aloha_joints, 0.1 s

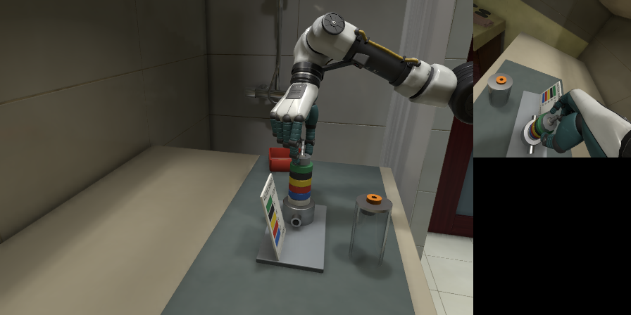R joints 46 21 69 51 -99 -47, 576 -294 165, -9 7 -99, 61 80 0, 26, tips 15 19 125, 15 75 125, 7 44 74, -10 40 66, -22 39 59. Torso joints 448. Base. Camera 718 346 410, -2 -93 -37, -100 2 -1
[0.795, 0.359, 1.213, 0.893, -1.726, -0.825, 0.27, 0.015, 0.019, 0.125, 0.015, 0.075, 0.125, 0.007, 0.044, 0.074, -0.010, 0.040, 0.066, -0.022, 0.039, 0.059, 0.448, 0.000, 0.000, 0.000]

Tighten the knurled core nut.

[0.796, 0.357, 1.209, 0.891, -1.725, -0.827, 0.20, 0.015, 0.025, 0.125, 0.015, 0.070, 0.125, 0.007, 0.043, 0.073, -0.010, 0.040, 0.066, -0.021, 0.039, 0.058, 0.448, 0.000, 0.000, 0.000]
